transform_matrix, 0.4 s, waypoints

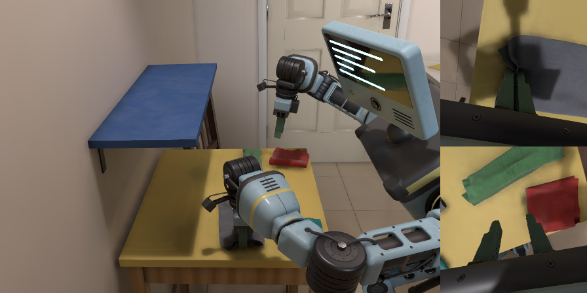R 475 -265 143, 15 1 -99, -23 -97 -4, 37. L 590 130 14, 2 -5 -100, 6 -100 5, 3. Base. Camera 563 1013 715, 7 -90 -44, -100 -6 -5
right matrix: 0.962 -0.228 0.153 0.475 -0.232 -0.973 0.006 -0.265 0.147 -0.041 -0.988 0.143; gripper: 0.037
left matrix: 0.998 0.057 0.015 0.590 0.058 -0.997 -0.052 0.130 0.012 0.053 -0.999 0.014; gripper: 0.003
base: 0.000 0.000 0.000

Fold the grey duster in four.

right matrix: 0.962 -0.228 0.152 0.475 -0.232 -0.973 0.006 -0.265 0.147 -0.041 -0.988 0.143
left matrix: 0.998 0.057 0.012 0.591 0.057 -0.997 -0.050 0.127 0.009 0.051 -0.999 0.021
